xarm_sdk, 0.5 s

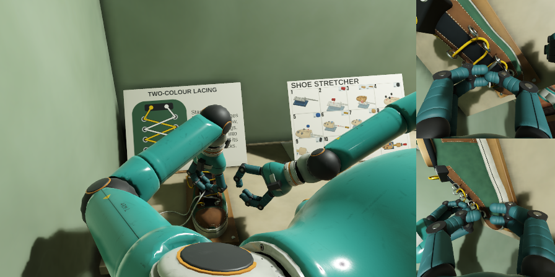R 491 -93 98, 69 53 -50, -42 -27 -87, 13, tips 0 -16 129, 12 14 131, -12 14 131. L 545 -21 104, 32 -2 -95, -88 -39 -29, 0, tips 0 7 130, 12 -5 131, -12 -2 131. Base. Camera -125 320 613, 79 -42 -44, -49 -87 -5
right.set_servo_cartesian([491.2, -93.3, 98.4, -119.8, 2.0, -53.4])
right.set_gripper_position(86)
right.move_thumb(0.0, -15.6, 129.5)
right.move_index(11.5, 14.5, 130.8)
right.move_middle(-11.5, 14.1, 130.8)
left.set_servo_cartesian([544.7, -20.6, 104.2, -162.8, -8.1, -68.7])
left.set_gripper_position(0)
left.move_thumb(0.0, 6.6, 129.7)
left.move_index(11.5, -4.7, 130.5)
left.move_middle(-11.5, -2.1, 130.9)
base.move(0.0, 0.0, 0.0)

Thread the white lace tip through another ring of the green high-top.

right.set_servo_cartesian([535.1, -86.5, 96.6, -119.4, 2.2, -52.1])
right.set_gripper_position(88)
right.move_thumb(0.0, -15.2, 130.2)
right.move_index(11.5, 13.8, 130.2)
right.move_middle(-11.5, 13.9, 130.3)
left.set_servo_cartesian([541.4, -33.0, 102.6, -163.0, -8.0, -68.7])
left.move_thumb(0.0, 2.7, 127.5)
left.move_index(11.5, -2.3, 128.8)
left.move_middle(-11.5, 0.7, 129.7)
base.move(0.1, -0.1, 0.0)
